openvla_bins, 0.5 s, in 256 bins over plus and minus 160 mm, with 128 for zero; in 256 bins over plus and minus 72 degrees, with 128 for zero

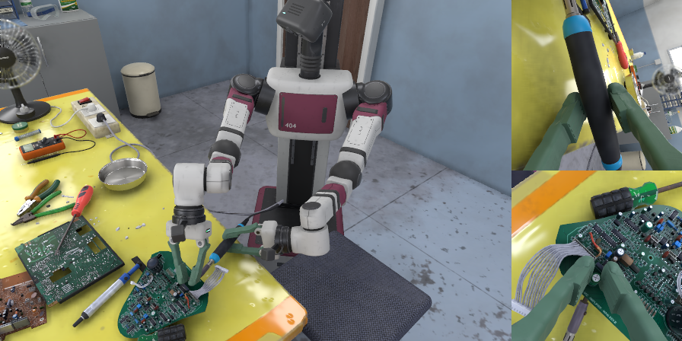R -142 226 771, -2 100 7, -95 -4 32, 8. L -63 175 908, -96 7 26, -17 -89 -43, 23. Camera 703, -1 -82 -57

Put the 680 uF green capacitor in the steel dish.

128 128 128 128 128 128 1 125 127 121 127 127 128 0
